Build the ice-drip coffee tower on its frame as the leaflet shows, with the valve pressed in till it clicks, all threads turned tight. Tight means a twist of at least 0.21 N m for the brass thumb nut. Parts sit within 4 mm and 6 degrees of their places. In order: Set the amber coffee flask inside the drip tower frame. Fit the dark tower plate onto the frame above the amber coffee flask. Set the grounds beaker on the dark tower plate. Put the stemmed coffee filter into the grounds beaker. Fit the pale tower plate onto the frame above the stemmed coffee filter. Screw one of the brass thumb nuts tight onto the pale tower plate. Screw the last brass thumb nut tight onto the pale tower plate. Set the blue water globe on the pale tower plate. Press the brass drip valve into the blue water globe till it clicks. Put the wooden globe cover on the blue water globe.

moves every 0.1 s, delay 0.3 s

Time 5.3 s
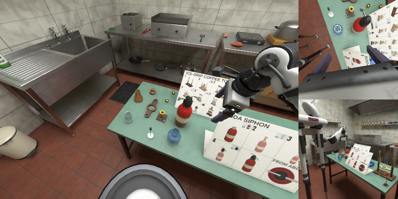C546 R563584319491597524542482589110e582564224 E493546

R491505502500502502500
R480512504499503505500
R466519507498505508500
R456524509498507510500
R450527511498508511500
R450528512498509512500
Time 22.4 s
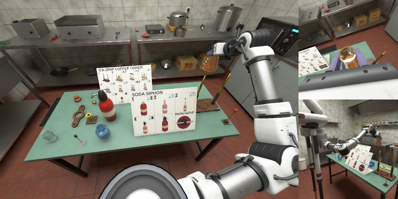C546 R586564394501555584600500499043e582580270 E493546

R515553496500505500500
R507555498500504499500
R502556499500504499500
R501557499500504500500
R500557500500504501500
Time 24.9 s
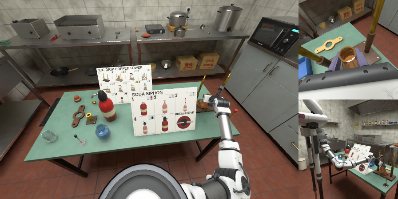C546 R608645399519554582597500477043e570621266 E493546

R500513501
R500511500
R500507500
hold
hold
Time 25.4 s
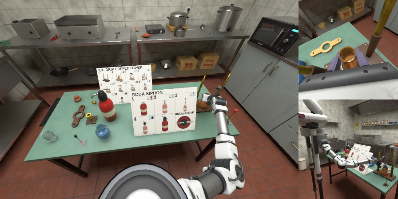C546 R609650405519554582597500477043e569621272 E493546

R500500500500500500520
hold
hold
hold
R500500498
R498495492
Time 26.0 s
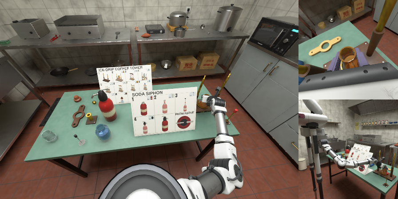C546 R609652405519554582597500477051e568621272 E493546

R496490485
R495487479
R495484477500500500540
R493477479500500500540
R492470482500500500540
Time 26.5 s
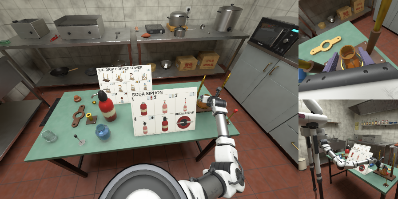C546 R609650402519554582597500477063e569622269 E493546

R490461484500500500540
R489453484500500500532
R488448485
R488447485e513479491
R488447484
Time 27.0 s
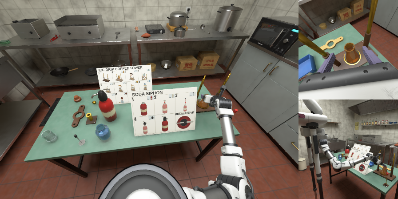C546 R605636391520554582597500477092e571623258 E493546

R488446484
R488447485
R489449486
R490455487
R492462489
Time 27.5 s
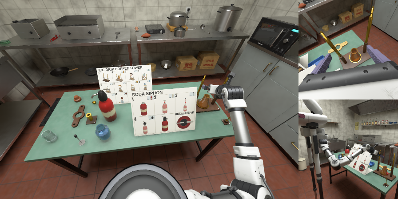C546 R598609383520554582597499477110e577613253 E493546

R494473493
R496483496
R498492498
R499497499500500501500
hold
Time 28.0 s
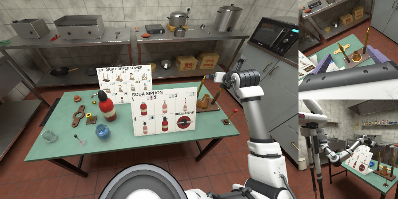C546 R594587376520554582597499477110e581603252 E493546

hold
hold
B502502506
B504505515
B507510526
B510514537
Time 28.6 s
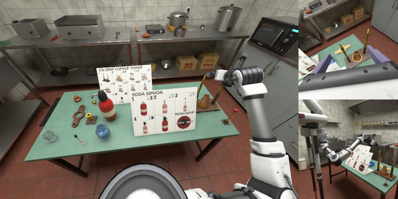C546 R593585376519554582597500477110e581601252 E493546

B513517547
B515520555
B517523562
B518526569
B519527574
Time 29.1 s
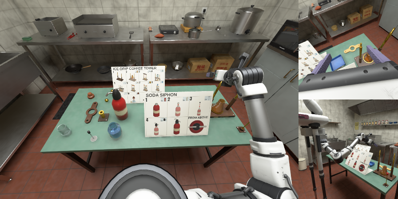C546 R593585376519554582597500477110e581601252 E493546

B520529578
B520529579
B520529579
B520529577
B519528575
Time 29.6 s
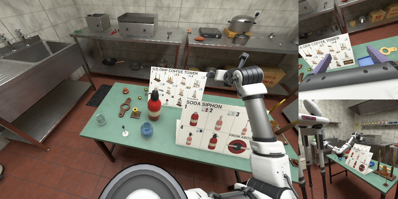C546 R593585376519554582597500477110e581601252 E493546

B518526570
B517523564
B515520556
B513517548
B510514539
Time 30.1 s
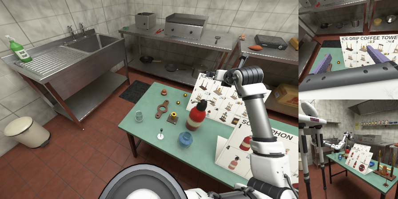C546 R593585376520554582597500477110e582601252 E493546

B508510529
B505506517
B502503507
hold
hold
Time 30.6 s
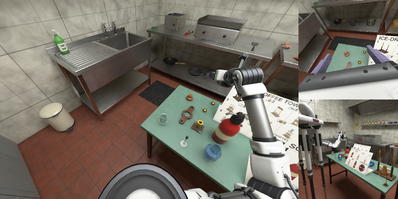C546 R593585376520554582597500477110e582601252 E493546

hold
hold
R491501505497503501500
R482501509493506501500
R471502515490509502500
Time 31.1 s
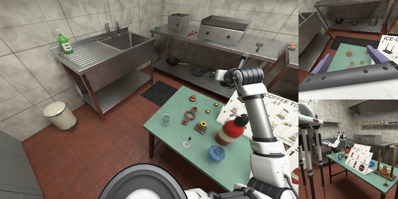C546 R593585376519554582597500477110e581601252 E493546

R467506517488512504500
R473518513487513507500
R484533506487514509500
R494546500487514510500
R497554498487514511500
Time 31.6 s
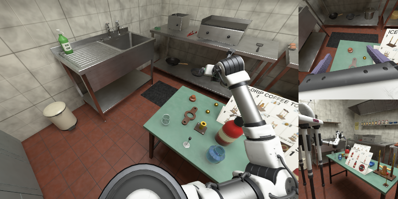C546 R583586381526565571594500465110e582593263 E493546

R499556497487514512500
R499556496488514512500
R499556496488514511500
R499555496487514511500
R498555496487514512500
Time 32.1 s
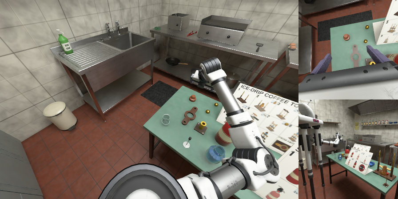C546 R578610382527584546581506442110e578596274 E493546

R498555496488514512500
R498554496488513511500
R498551496488513510500
R498544496490512509500
R498537497492510508500
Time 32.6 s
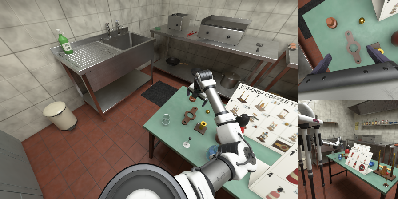C546 R577639380515597520562507422110e573604281 E493546

R499526498494506506500
R499517499496504503500
hold
R500502500500501500500
hold
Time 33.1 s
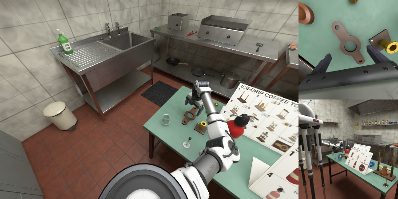C546 R576661379501600501545501411110e567610289 E493546

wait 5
R501500500
hold
hold
hold
R500509498
R500519495
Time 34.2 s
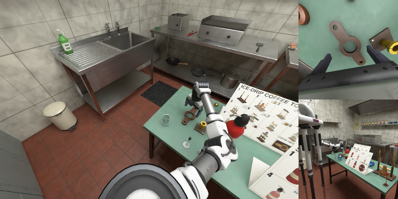C546 R576663378500600500543500410110e566610289 E493546

R500524495500499501500
R500522496
R500519498500500500500
R500515499
R500509500
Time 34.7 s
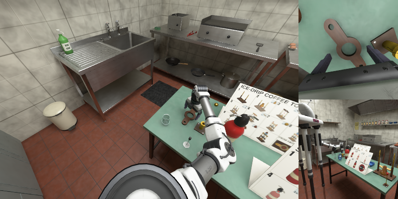C546 R576670377500600500544500410110e565613288 E493546

hold
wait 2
R500499500500500500460
R500500500500500500460
R500500500500500500460
R500500500500500500460
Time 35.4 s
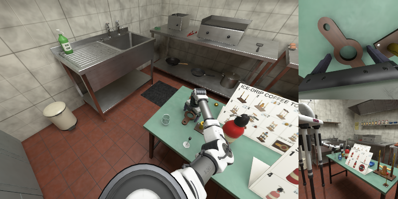C546 R576676377500600500544500410110e564615288 E493546

R500500500500500500460
R500500500500500500490
R500494500500500500490
R500485500500500500490
R500473500
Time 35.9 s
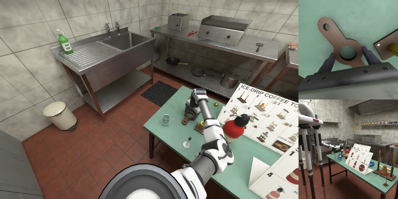C546 R576675377500600500544500410082e564615288 E493546

R500462500e505489501
R500454500
R500450501
R500448501
R500447500e510469504
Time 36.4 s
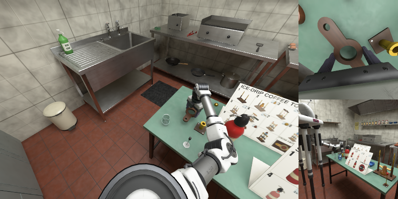C546 R576663376500600500544500410082e566612287 E493546

R500447500e512460503
R500447500e513450500
R500447500e511445498
R501447500e507443499
R501447500e502449500
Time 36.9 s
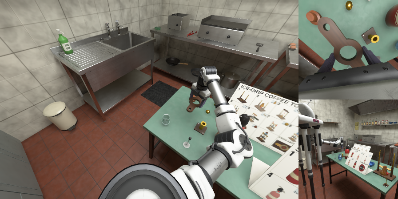C546 R576635377500600500544500410082e571597289 E493546

R501447500e498455502
R500448500e495457503
R500449500e492454501
R500453500e492463501
R500461500e492475503
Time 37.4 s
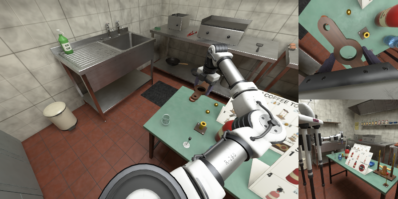C546 R577608377500600500544500410082e574570289 E493546

R500472501
R500480501500501500500
R500488500
hold
hold
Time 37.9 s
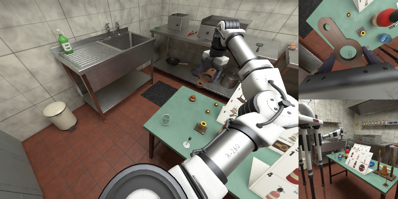C546 R576587377500600500544500410082e570553290 E493546

hold
hold
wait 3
B499499497
R500500499 B496495491
B492489481
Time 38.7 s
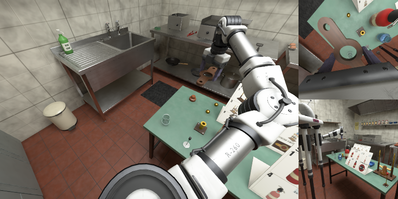C546 R576585377500600500544500410082e569552291 E493546

R502500499 B488483470
B484477459
B480473451
B476469443
B473466436
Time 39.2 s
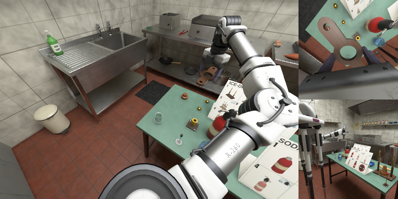C546 R577586376500600500544500410082e567552292 E493546

B470463431
B469461427
B468459424
B467459423
B467459423
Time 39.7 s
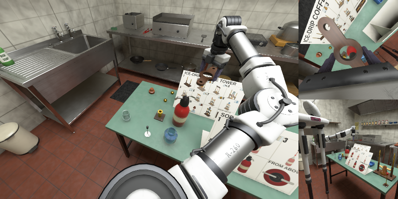C546 R577586376500600500544500410082e564552293 E493546

B468460425
B470462428
B472464433
B475467439
B478471446
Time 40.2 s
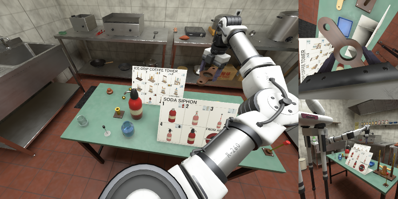C546 R576586376500600500544500410082e564552294 E493546

B481476455
B485481464
B490486474
B494491484
hold
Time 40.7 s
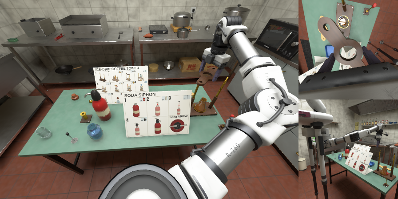C546 R576586376500600500544500410082e567552292 E493546

hold
hold
hold
hold
hold
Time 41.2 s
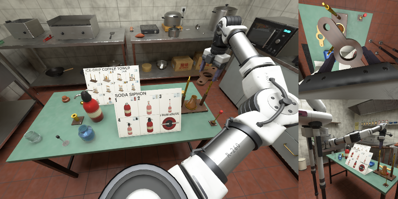C546 R576586376500600500544500410082e570552291 E493546

hold
R498501506500510500500
R497502511500520500500
R495503516500527500500
R495503517501530500500
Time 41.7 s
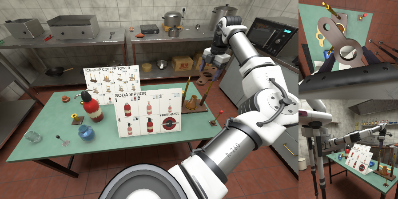C546 R576586377500600500543500410082e569552291 E493546

R495503518501531499500
R496503517501529499500
R496503513500523500500
R497502508500516500500
R498501504500508500500
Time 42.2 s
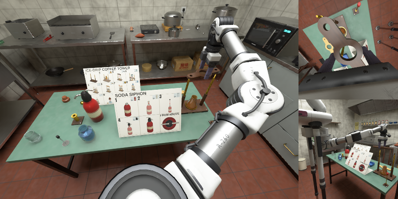C546 R574587385500600500493500400082e564552298 E493546

hold
hold
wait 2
R500499500
R499499501
hold
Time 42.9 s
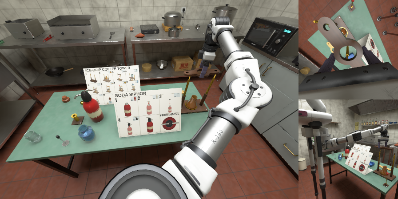C546 R573588388500600500473500404082e561552302 E493546

hold
hold
R507503506
R513505513
R518508518
R519509519500500499500
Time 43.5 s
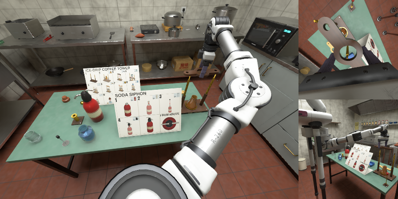C546 R573588389500600500473500404082e561552303 E493546

R516509516
R511509511500499498500
R507510506e469506522
R505512503e491507507
R502514502e512507494
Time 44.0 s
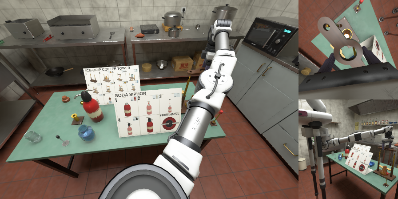C546 R581593397499600499473499404082e546554316 E493546

R502515501e520506488
R500515500e517506490
R499513500e512505493
R500510500
R500504500
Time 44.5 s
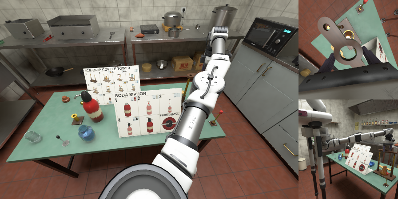C546 R583600398501600499474500403082e544558319 E493546

hold
hold
R500502500
R500505500
R500508500
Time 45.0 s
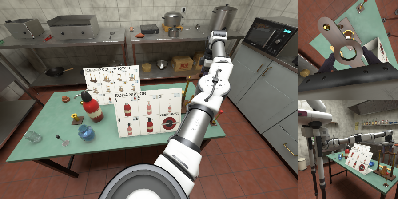C546 R583603398501600499474500403082e548559317 E493546

R500507500
R500504500
hold
hold
R500509500
